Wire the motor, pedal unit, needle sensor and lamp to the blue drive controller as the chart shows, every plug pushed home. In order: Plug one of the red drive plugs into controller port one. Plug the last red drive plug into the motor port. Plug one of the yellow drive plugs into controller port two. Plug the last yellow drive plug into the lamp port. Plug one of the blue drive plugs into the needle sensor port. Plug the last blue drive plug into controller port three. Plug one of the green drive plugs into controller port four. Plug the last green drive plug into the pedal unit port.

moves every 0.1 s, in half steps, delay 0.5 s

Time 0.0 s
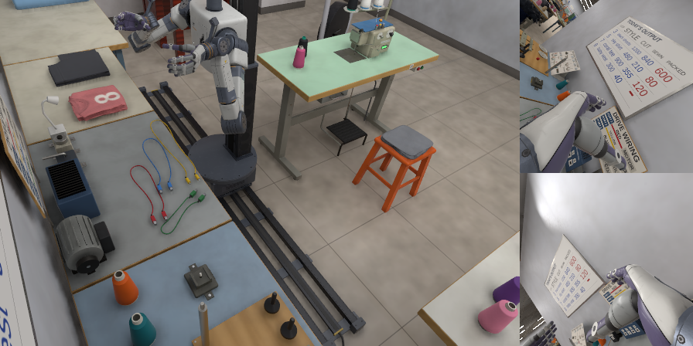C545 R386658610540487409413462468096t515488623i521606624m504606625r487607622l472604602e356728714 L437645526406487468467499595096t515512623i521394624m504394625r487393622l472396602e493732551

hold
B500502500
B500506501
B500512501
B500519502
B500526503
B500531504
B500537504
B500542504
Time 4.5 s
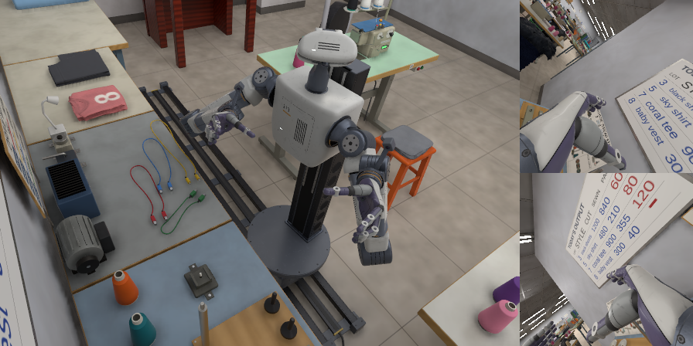C545 R496658443552487416419462456096t515488623i521606624m504606625r487607622l472604602e453728542 L559645368412487455455499589096t515512623i521394624m504394625r487393622l472396602e610732400

Rr501482461l502470454
Rr501498480l500494469
Rl501502489
Rm500500499r500500495l501500496
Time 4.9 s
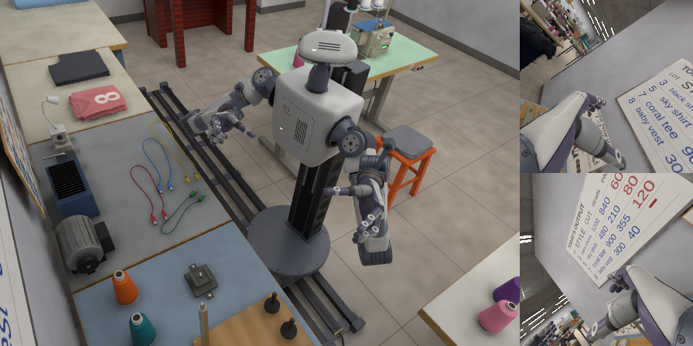C545 R497658443552487416419462456077t515488623i516605624m505554604r488558610l476570608e453728542 L559645367412487455455499589096t515512623i521394624m504394625r487393622l472396602e611732400

Rr500500498
Rl500500499
R498502500t500504501i500492501
R484516501506500500500t500512502i500483502
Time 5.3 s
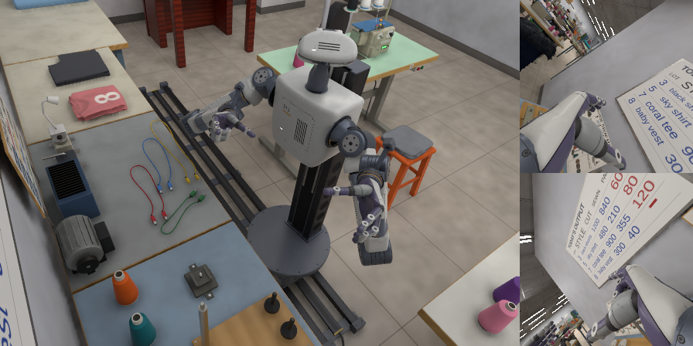C545 R497658443552487416419462456072t515488623i515605624m506544575r490540569l478539562e453728542 L559645367412487455455499589096t515512623i521394624m504394625r487393622l472396602e611732400

R470532502512502501500t500511501i500484501
R456546503518504503500t500513500i500487500 L498500500
R448556502522504504500t500510500i500488500
R438568501528504504500t500511500i500487500e478460581
R430574503530504504500t500512500i500488500e480452583
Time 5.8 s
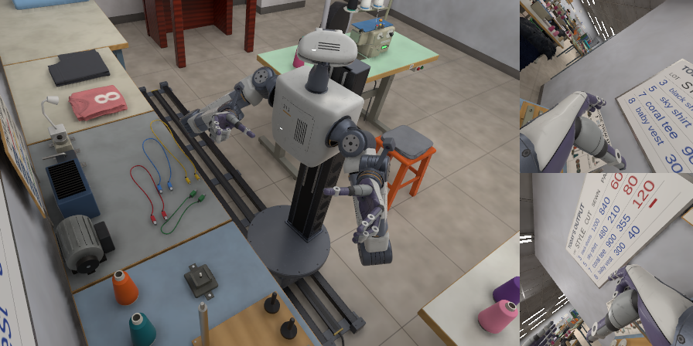C545 R496659443552488415419463455063t515492624i515597625m506544575r490540566l479539560e452728544 L559645367412487455455499589096t515512623i521394624m504394625r487393622l472396602e611732400

R425578504530506506500t500511500i500488500e482448579
R426580502532506504500t500510500i500495500
R426582502534506505500t500509500i500495500
R426580502532504504500t500510500i500496500
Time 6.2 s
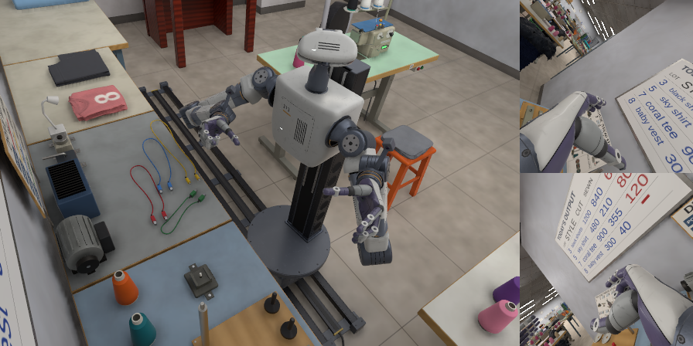C545 R486670443550502413418468452040t515507625i515579625m506544575r490540566l479539560e449724557 L559645367412487455455499589096t515512623i521394624m504394625r487393622l472396602e610732400

R424582502532504506500t500506499i501491498m500500499r500500499
R426580502532506506500t500503500i500498500m500500499
R426578502532506504500t501509498i501491498l500500499
R426580500532506504500t502521494i503482494m500500497r500500497l501500498
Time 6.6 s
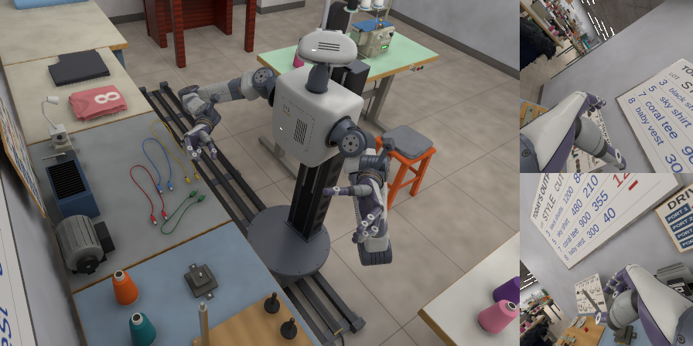C545 R471687444546522414417476449022t515520625i515570625m506544575r490540566l479539560e446714571 L559645367412487455455499589096t515512623i521394624m504394625r487393622l472396602e610732400

R426582500532506504500t500503500i500498500m500500501r500501500l501500500e490466497
R426582500532506506500t499493502i498510503r500500501l500500501e491474489
R424582500534506507500i497514504m500500502
R428580501532506504500t499494501r500500501
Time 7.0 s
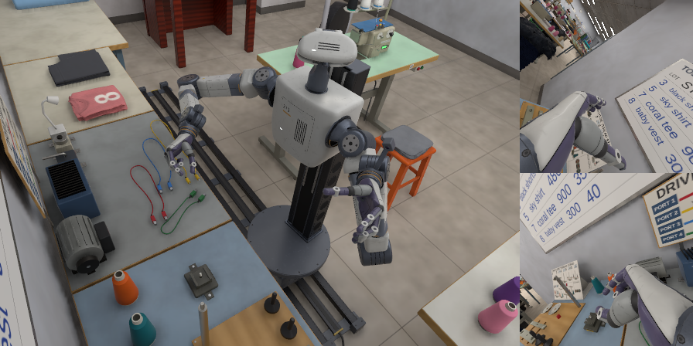C545 R455704444542541419416484448012t515527624i516564625m506544574r490540566l478539559e445706576 L559645367412487455455499589096t515512623i521394624m504394625r487393622l472396602e610732400

R432584501530506504500
R440590499528504504500
R460590499518502503500
R478586498510502503500
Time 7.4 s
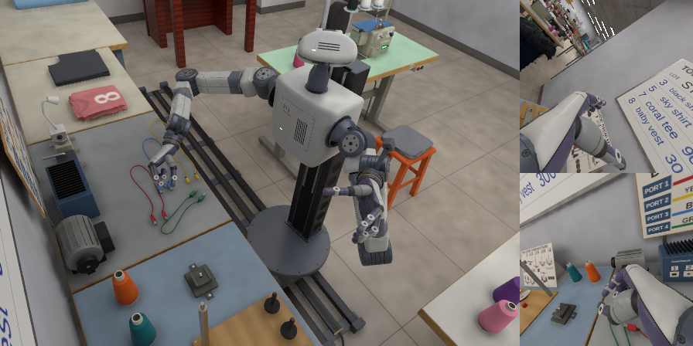C545 R442719445538557427415491448007t515531624i516562625m506544574r490540566l479539559e444702576 L559645367412487455455499589096t515512623i521394624m504394625r487393622l472396602e610732400

R494572502e505522492
R500552500
R500528500
hold
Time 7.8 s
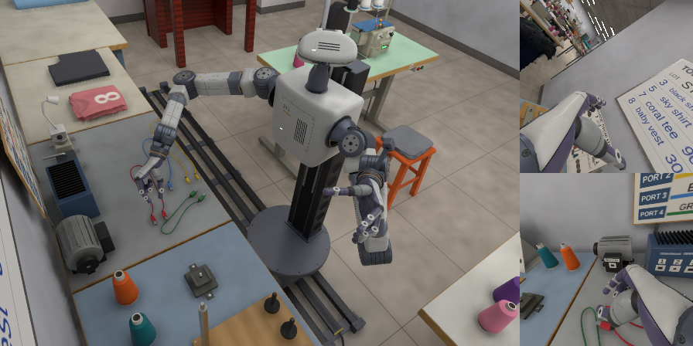C545 R429737445535571439413499450013t515528624i515566626m506544574r490540566l478539560e442702571 L559645367412487455455499589096t515512623i521394624m504394625r487393622l472396602e610732400

hold
hold
R497510492
R493522483500498500500
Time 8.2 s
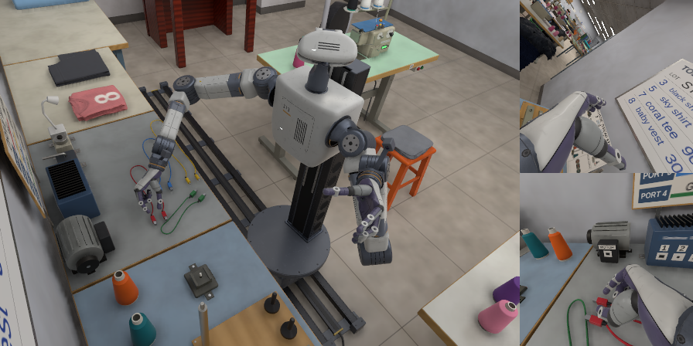C545 R427750445534573441413500450013t515527624i515566626m506544574r490540566l478539560e443706568 L559645367412487455455499589096t515512623i521394624m504394625r487393622l472396602e610732400

R493530481500496500500
R495530486
R496526494
R500522498
R500512502
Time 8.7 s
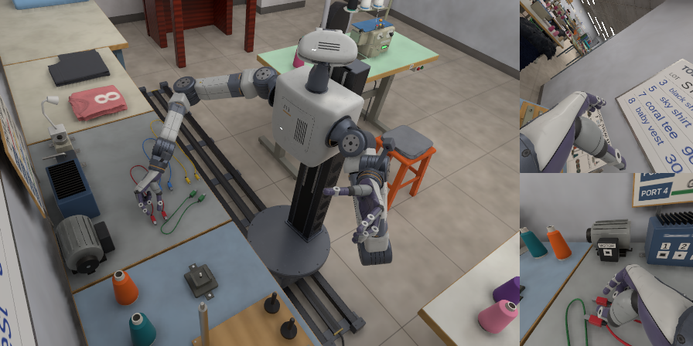C545 R426753444534573441413500450013t515527624i515566626m506544574r490540566l478539560e443708566 L559645367412487455455499589096t515512623i521394624m504394625r487393622l472396602e610732400

hold
hold
hold
Rt500505500i501494500
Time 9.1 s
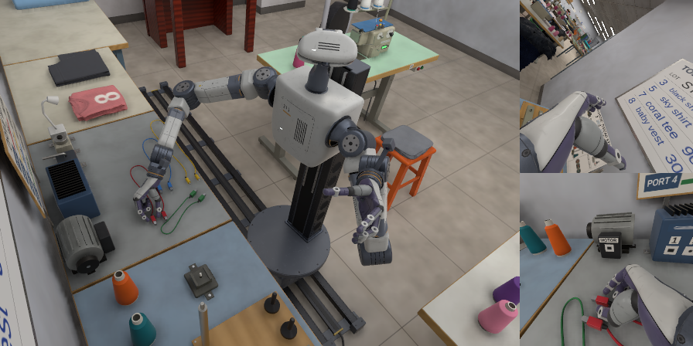C545 R426758442535573441414500449013t515527624i515566626m506544574r490540566l478539560e443709564 L559645367412487455455499589096t515512623i521394624m504394625r487393622l472396602e610732400

hold
Rt500505500i501494500
Rt499504500i500494500
Rt499504500i500494500
Rt499504500
Rt500504499i501494498
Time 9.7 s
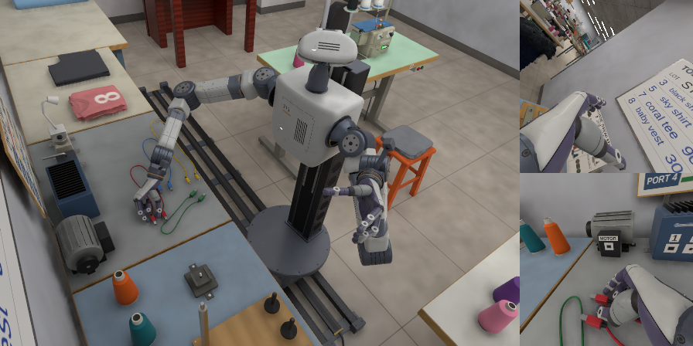C545 R426759442535573441414500449012t515528624i515565626m506544574r490540566l478539560e444710564 L559645367412487455455499589096t515512623i521394624m504394625r487393622l472396602e610732400

Rt501511496i502489495m500500497r500500497l501500498
Rt501517494i503483493
Rt501513496i502489496m500500497r500500497l501501497
R500494498t500507498i501493498m500500497r500500497l501500497
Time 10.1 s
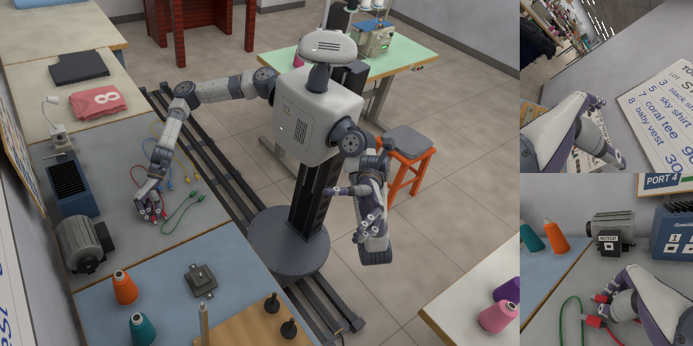C545 R426758442535573441414500449003t516533625i516558626m506544574r490540566l478539560e444710564 L559645367412487455455499589096t515512623i521394624m504394625r487393622l472396602e610732400

R500482498m500500497r500500497
R500464498m500500497r500500497l500500498
R498450500m500500497r500500497l500500498
R500440500
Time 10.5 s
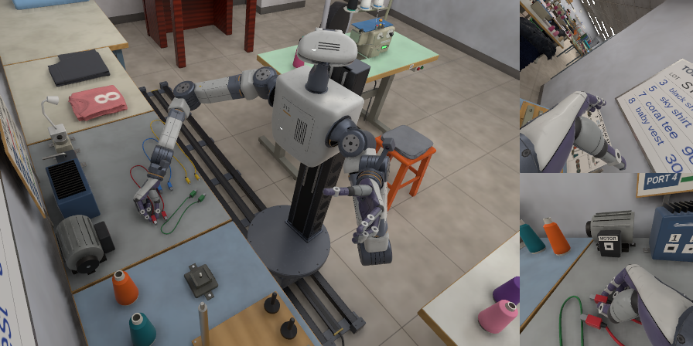C545 R426759442535573441414500449002t516534624i516557625m506544572r490540564l479539558e444710564 L559645367412487455455499589096t515512623i521394624m504394625r487393622l472396602e610732400

R500440500m500500497r500501498l500501498e492468505
R500456500
R500478502 L500500500
Rm500501498r499501499l500501499
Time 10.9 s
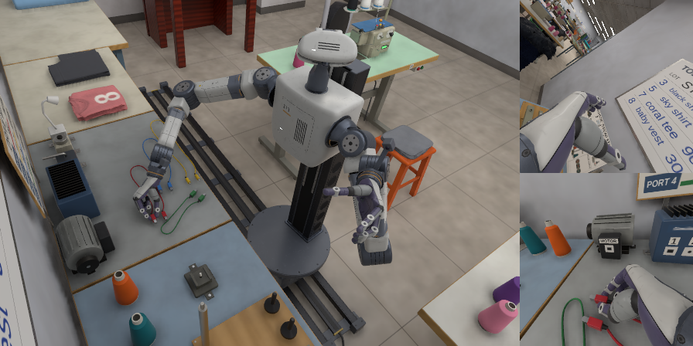C545 R426754442534573441414500449002t515533624i516557626m506544568r490540560l479539555e443708564 L559645367412487455455499589096t515512623i521394624m504394625r487393622l472396602e610732400

hold
R500500498
R500500500500500498500r500502499
R496500504499506492500
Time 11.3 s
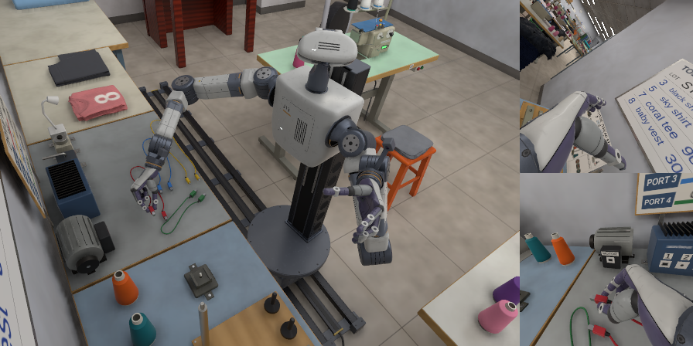C545 R426744442534573441414500449002t515533624i516557626m507544565r490541558l479540553e442703565 L559645367412487455455499589096t515512623i521394624m504394625r487393622l472396602e610732400

R489502507497510486500
R485502511496514480500
R483502513496514478500
R483502515496518476500
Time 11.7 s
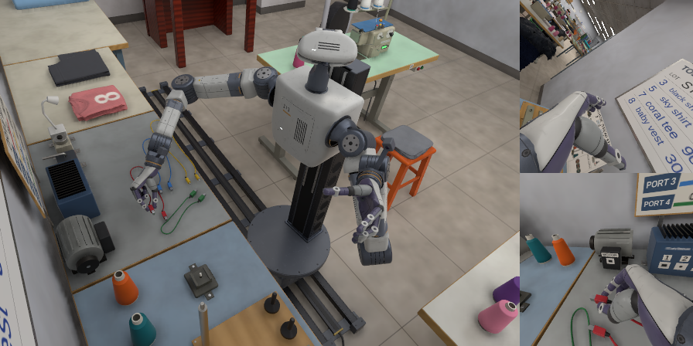C545 R426744442535573441414500449003t515533624i516557626m507545564r490542557l478541552e442703565 L559645367412487455455499589096t515512623i521394624m504394625r487393622l472396602e610732400

R481502515496520472500
R481502517494522469500
R479502516494522467500
R479502518494524467500
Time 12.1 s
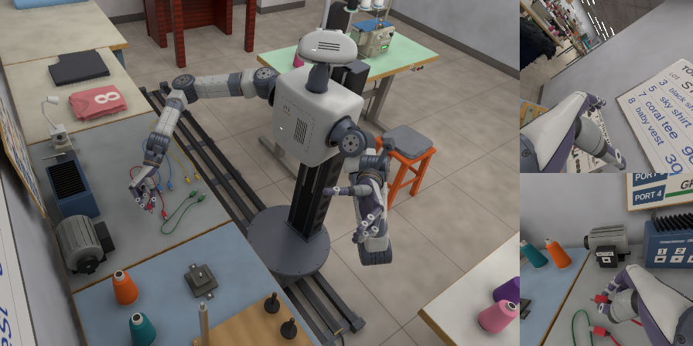C545 R423744444538567436411510456003t515533624i516557626m507545564r490543557l478541552e442704567 L559645367412487455455499589096t515512623i521394624m504394625r487393622l472396602e610732400

R479502518494524467500
R481504519494522467500
R481502517494522467500
R481502517494522469500
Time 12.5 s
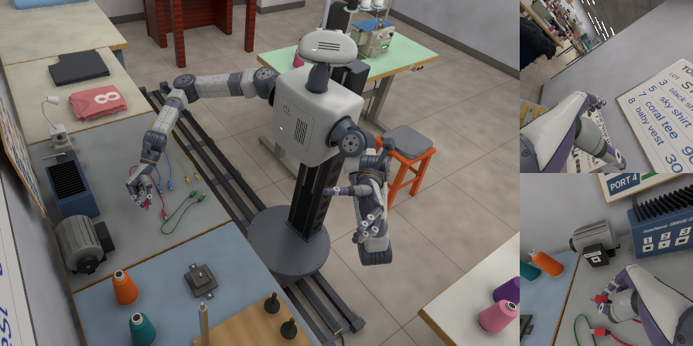C545 R420744447541556428409527469003t515533624i516557626m507545564r490543557l478541552e443705569 L559645367412487455455499589096t515512623i521394624m504394625r487393622l472396602e610732400

R481502517494522469500
R481502517494522467500
R481502517496522468500
R481502517496522468500e501494510
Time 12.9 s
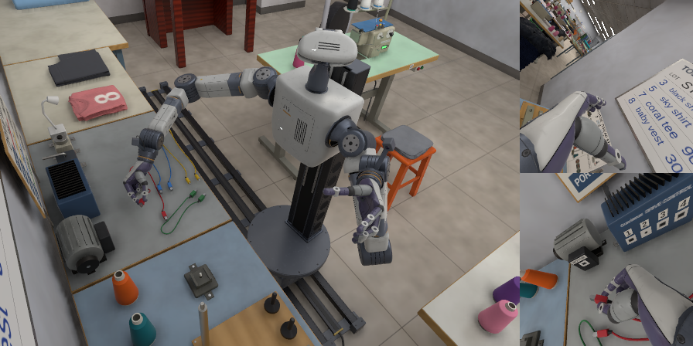C545 R415744450540544420413547482003t515533624i516557626m507545564r490543557l478541552e444706572 L559645367412487455455499589096t515512623i521394624m504394625r487393622l472396602e610732400

R481502517494522469500
R481502517494522469500
R483502517494522469500
R483500515494522469500
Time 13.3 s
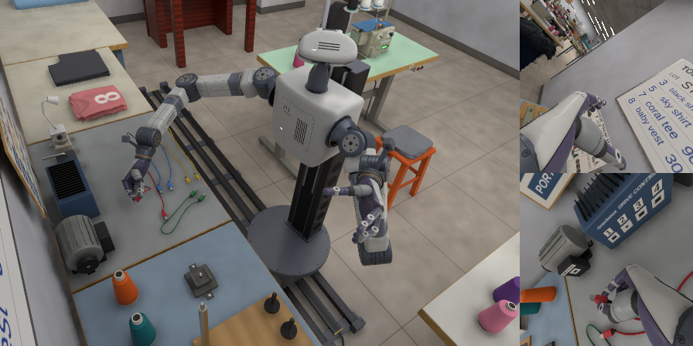C545 R411744453536532412424564493003t515533624i516557626m507545564r490543557l478541552e445707574 L559645367412487455455499589096t515512623i521394624m504394625r487393622l472396602e610732400

R483502517494522467500
R483502517494522467500t501508498
R483502517494524467500
R483500515494524467500
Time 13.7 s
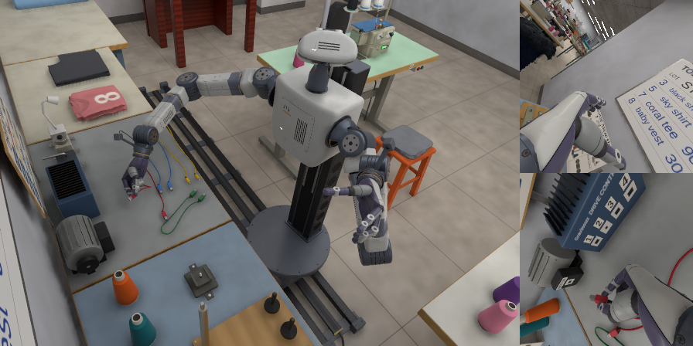C545 R408744456529523407437578500003t515533624i516557626m507545564r490543557l478541552e445706575 L559645367412487455455499589096t515512623i521394624m504394625r487393622l472396602e610732400

R483502515494522469500
R483502515494522469500
R483500515494522467500
R481500515494522467500
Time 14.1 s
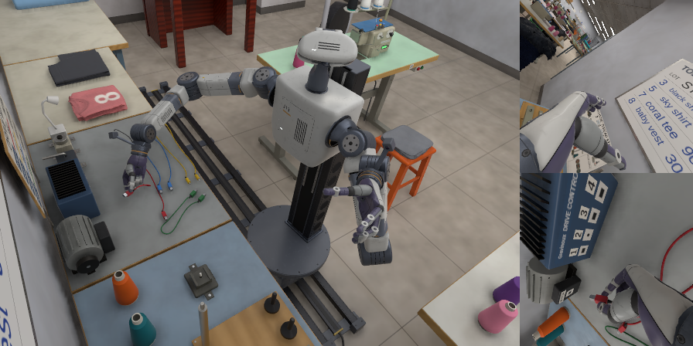C545 R403743459516513402459591505003t515534624i516557626m507545564r490543557l478541552e446706577 L559645367412487455455499589096t515512623i521394624m504394625r487393622l472396602e610732400

R479502512494522467500
R473508508494522469500
R468512502494520471500
R459524489498514480500
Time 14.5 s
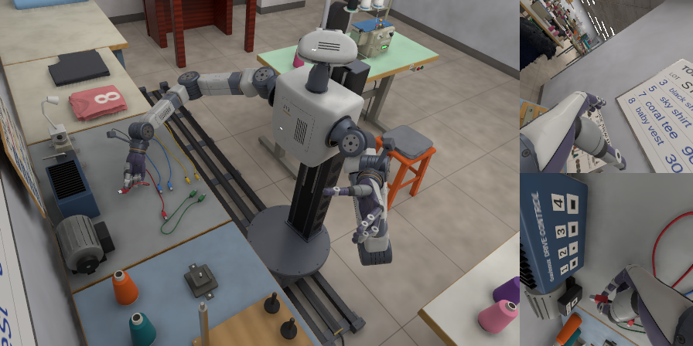C545 R400743462504507400478597506003t515534624i516557626m507545564r490543557l478541552e446707578 L559645367412487455455499589096t515512623i521394624m504394625r487393622l472396602e610732400

R451530478499508488500
R456530475
R465524479500502498500
R481512487t502508498
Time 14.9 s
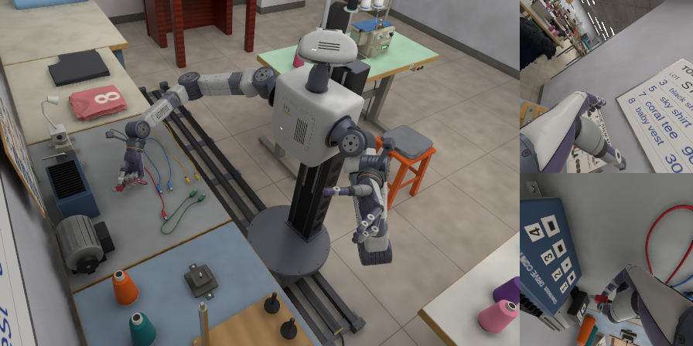C545 R395744464490504401501600504003t515534624i516557626m507545564r490543557l478541552e446707578 L559645367412487455455499589096t515512623i521394624m504394625r487393622l472396602e610732400

hold
R500500500
hold
hold
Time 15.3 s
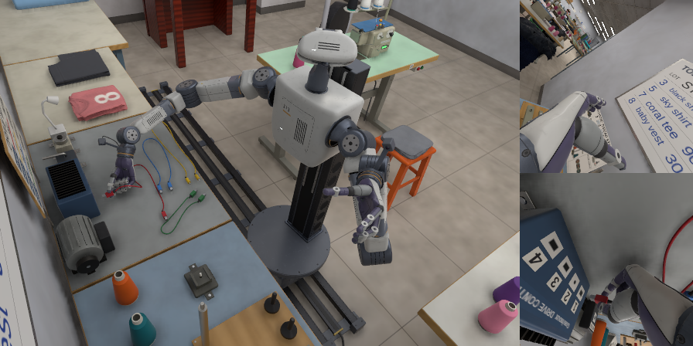C545 R385750460485504401509600503003t515534624i516557626m507545564r490543557l478541552e445712567 L559645367412487455455499589096t515512623i521394624m504394625r487393622l472396602e610731400

hold
R494500496498500500500
R488500493
R486500493e495496484
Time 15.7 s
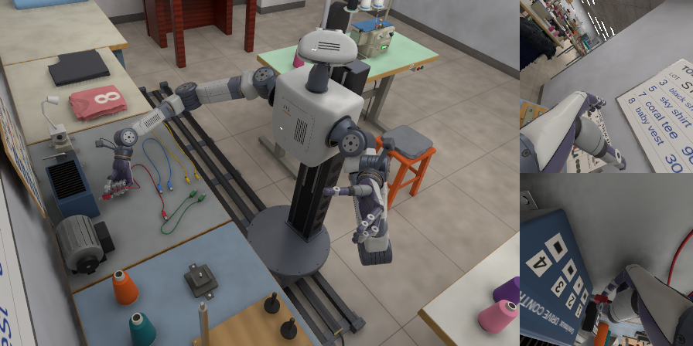C545 R384751459485504401509600503003t516534624i516557626m507545564r490543557l478541552e445712566 L559645367412487455455499589096t515512623i521394624m504394625r487393622l472396602e610732400

R488500495
R490500495
R492500495
R494498496
R494498496
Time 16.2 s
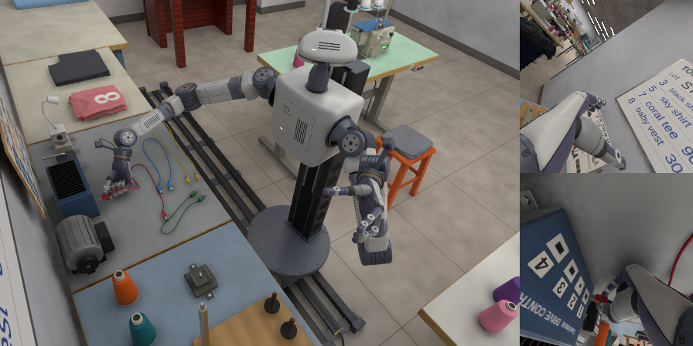C545 R383751458485503401509600502003t516534624i516557626m507545564r490543557l478541552e445712564 L559645367412487455455499589096t515512623i521394624m504394625r487393622l472396602e610732400

R494498496502500498500
R492498495502500496500
R494498496502500496500t501509497i501491497
Rt502511496i502489496m500500499
